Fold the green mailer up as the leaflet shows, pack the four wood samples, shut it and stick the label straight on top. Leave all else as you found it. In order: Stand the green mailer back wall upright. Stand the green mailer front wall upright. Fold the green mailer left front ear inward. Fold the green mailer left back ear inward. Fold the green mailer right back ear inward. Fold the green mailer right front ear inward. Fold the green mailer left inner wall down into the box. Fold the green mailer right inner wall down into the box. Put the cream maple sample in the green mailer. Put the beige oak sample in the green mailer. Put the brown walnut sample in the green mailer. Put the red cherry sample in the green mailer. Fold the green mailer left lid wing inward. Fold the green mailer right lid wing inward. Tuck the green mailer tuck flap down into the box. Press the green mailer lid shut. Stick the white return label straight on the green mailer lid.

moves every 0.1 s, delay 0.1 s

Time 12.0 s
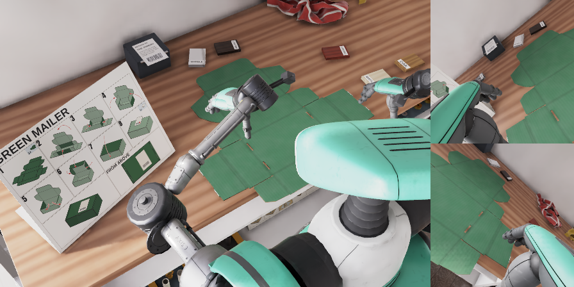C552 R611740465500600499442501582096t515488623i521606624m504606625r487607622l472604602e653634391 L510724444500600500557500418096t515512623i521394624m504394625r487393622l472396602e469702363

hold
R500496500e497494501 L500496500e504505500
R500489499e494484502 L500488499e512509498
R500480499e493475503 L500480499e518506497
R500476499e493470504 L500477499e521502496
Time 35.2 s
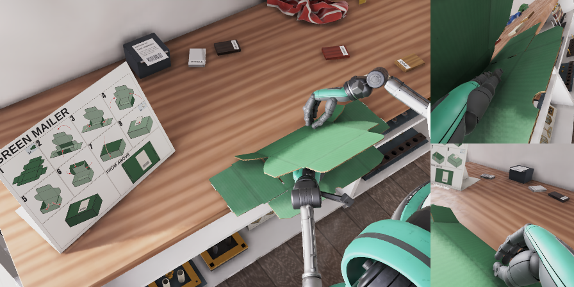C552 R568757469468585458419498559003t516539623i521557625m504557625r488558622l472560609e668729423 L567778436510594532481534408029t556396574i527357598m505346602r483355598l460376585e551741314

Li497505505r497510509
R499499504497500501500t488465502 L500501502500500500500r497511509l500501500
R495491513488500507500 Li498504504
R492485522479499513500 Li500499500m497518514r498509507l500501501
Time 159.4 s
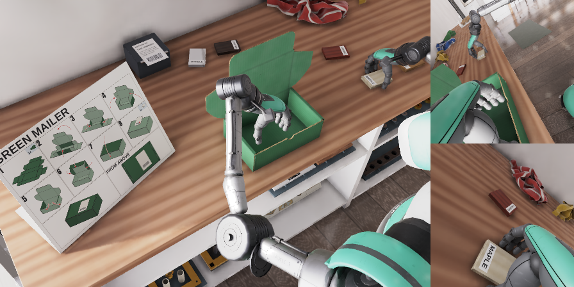C552 R630766527499600500459500591064t515505624i521583625m504585625r487585622l472581610e688724435 L535730439505599490418498443070t515496624i521411625m504410625r488410622l472409608e513717357

Ri500495500m500495500r500495500l500499500
R500504500500500499500t500505500i500496500m500496500r500497500
Ri500498500m500500501r500496500l500497500
Rt501512500i500494500m500498500
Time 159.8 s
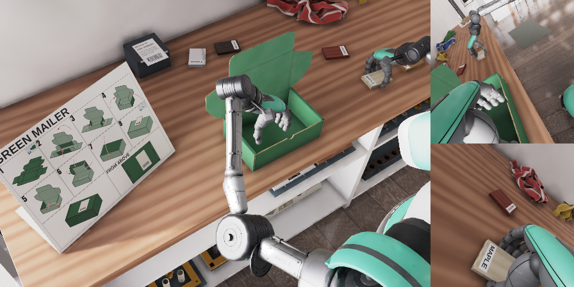C552 R629766527500600500459500591054t515510624i521579625m504578625r487578622l472579609e688723435 L535730439505599490418498443070t515496624i521411625m504410625r488410622l472409608e513717357

Rt501520498i500491499m500496499
R501503500t501522497i500491499r501497499
R501495500t501523497i500489499m500494499l500498500
R501483500m500493499l500497500
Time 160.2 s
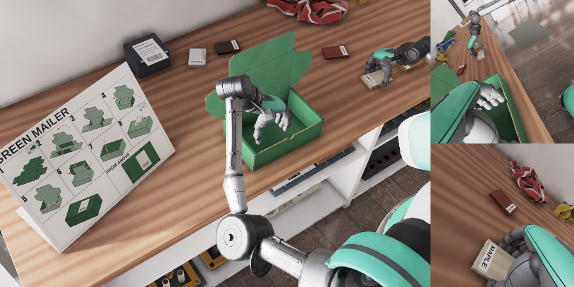C552 R630766526500600500459500591051t515512624i521578625m504578625r487578622l473577609e688723435 L535730439505599490418498443070t515496624i521411625m504410625r488410622l472409608e513717357

R500467500i499488498
R499456499
R500451499e504481509
R500455499e504480509
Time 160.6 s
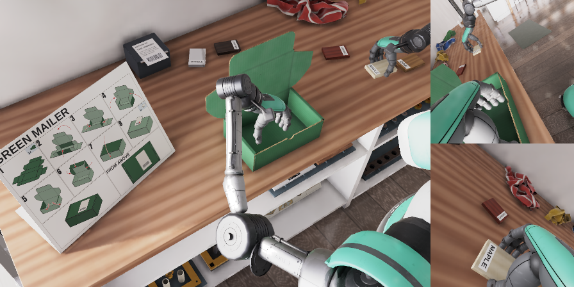C552 R630751527500600500459500591051t515512624i521578625m504578625r487577621l473574609e689720437 L535730439505599490418498443070t515496624i521411625m504410625r488410622l472409608e513717357

R500472500
hold
hold
hold
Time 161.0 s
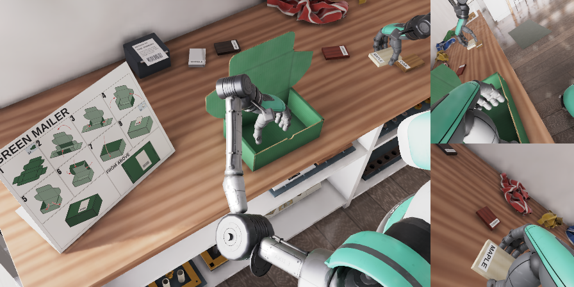C552 R630742527500600500459500591051t515512624i521578625m503578625r487577621l473574609e690714440 L535730439505599490418498443070t515496624i521411625m504410625r488410622l472409608e513717357

R483498479500499500500 L488499488502490501500t500502500i500498500m500498500r500498500l500498499
R465497459500498500500 L476499476504481501500t500505500i500495500m500496500r500495500l500495498
R455497450500498500500 L469499469506476501500
R453497451500498500500 L469499469506476501500
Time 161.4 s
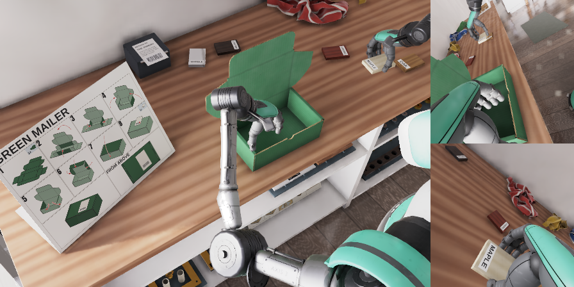C552 R620741516500600500457500590051t515512624i521578625m503578625r488577621l473574609e690716438 L529730433506600495430500429076t515499624i521407625m504407625r488407622l472406607e510721350

R452497455500498500500 L470499470505476501500
R452498458499498500500 L471499471504476501500
R451498460499498501500t499522497r500498500 L471499471504476501500
R449497461499497501500 L471499471505476501500
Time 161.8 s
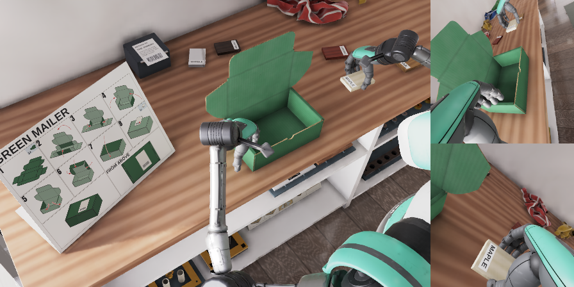C552 R600740497501600500455500589051t515512624i521578625m503578625r488577621l473574609e687716441 L516730421504600505460506409079t515500624i521406625m504406625r488405622l472404607e505727329

R446497463 L470499470505476501500
R444497465500498500500 L470499470505476501500
R443497467500497500500 L471499471505475501500
R442497470500497501500 L471500471505475501500
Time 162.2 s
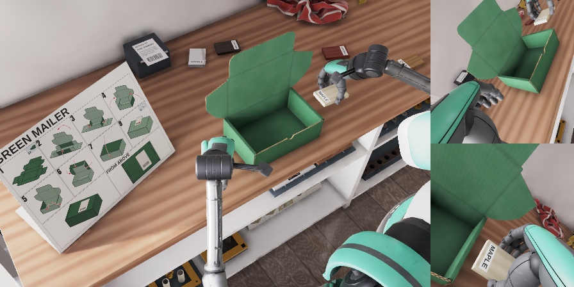C552 R577739481501600500452500588051t514512624i521578625m503578625r487578622l473574609e670723448 L503729409500599514495514401079t515500624i521406625m504406625r488405622l472404607e504729309

R441498472500498501500 L471500471504476501500
R440498474499498501500 L471499471504477501500
R440497477500497500500 L472499472505476502500e512501470
R444497480 L474499474504478502500e513503476
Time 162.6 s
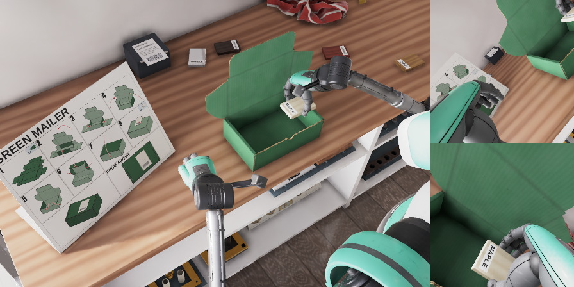C552 R551738469500600499449501586051t514512624i521578625m503578625r487578622l473574609e644728449 L490729397493598520530521407079t515500624i521406625m504406625r488405622l472404607e507729293

R464498488 L484499483502486501500e508502486
R488499496
R501501501
hold
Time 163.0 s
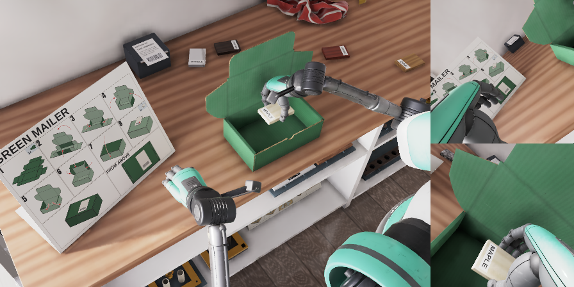C552 R539737465501600500448500585051t514512624i521578625m503578625r487578622l473574609e628727448 L484729391488597521545524414079t515500624i521406625m504406625r488405622l472404607e511729286

hold
hold
R500515500
R501532501 L500500500
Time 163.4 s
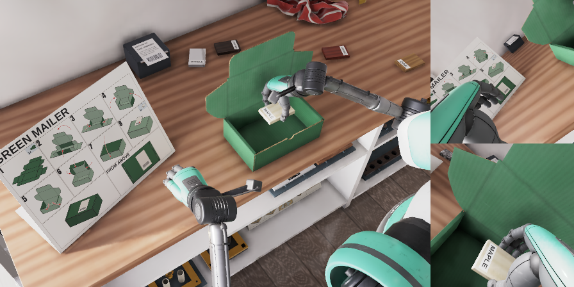C552 R539738465500600500448500585051t514512624i521578625m503578625r487578622l473574609e628727448 L484729391488597521545524414079t515500624i521406625m504406625r488405622l472404607e511729286

R502540501
R501539501
R501536501
R500531500
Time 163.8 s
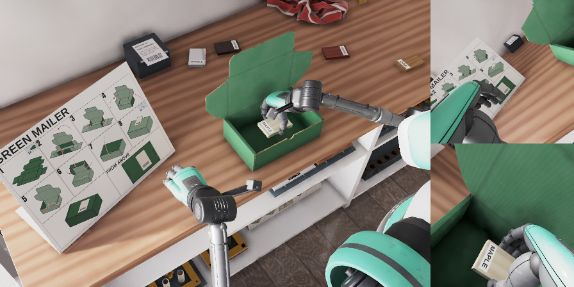C552 R539755465500600500448500585051t514512624i521578625m503578625r487578622l473574609e633733445 L484729391488597521545524414079t515500624i521406625m504406625r488405622l472404607e511729286

R500522499
R500514500
R501510500
R500509500t501517498i500492499m501495499r500498500
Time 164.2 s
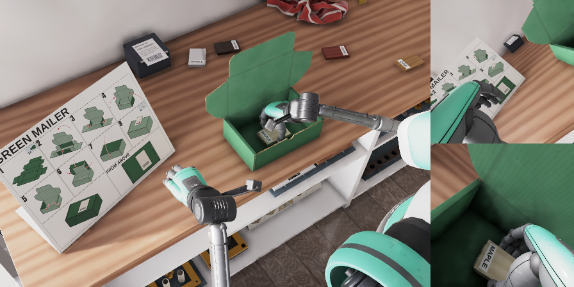C552 R539764465500600500448500585051t514512624i521578625m503578625r487578622l473574609e635736442 L484729391488597521545524414079t515500624i521406625m504406625r488405622l472404607e511729286

R500505500t500506500i500497500m500498500r500499500
Rt501500500i500501500m500501500r500501500l500501500
Rt500499500i500501500m500501500r500501500l500502500
Rt500498500i500502500m500502500r500502500l500503500
Rt500498500i500503500m500503500r500503500l500503500 L500500500
Rt500495500i500507500m500508500r500507500l500507500
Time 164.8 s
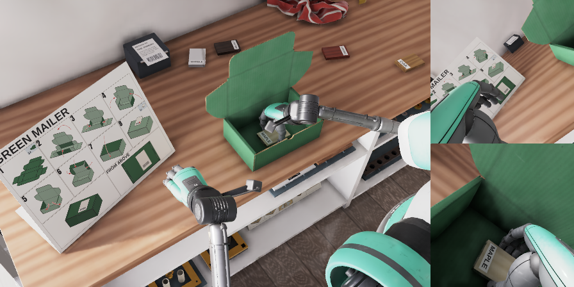C552 R539765465500600500448500585054t514510624i521579625m504579625r487579622l473576609e636736442 L484729391488597521545524414079t515500624i521406625m504406625r488405622l472404607e511729286

Rt501494500i500508500m500509500r500507500l500510500
Ri500508500m500508500
Ri500502500m500505500
R501501499t501496500i500499500m501503500
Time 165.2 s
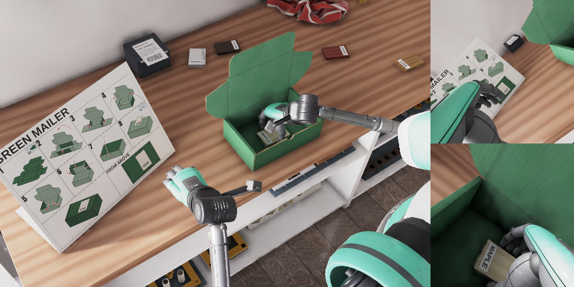C552 R539765465500600500448500585065t514508624i521587625m504587625r487586622l473586609e636736442 L484729391488597521545524414079t515500624i521406625m504406625r488405622l472404607e511729286

R501494499t501496500l500501500
R500482499t501496500i500502500m501503501r500503500l500502500
R500464500t500499500m500501500e493488509
R500452500t500501500m500499500e489484512
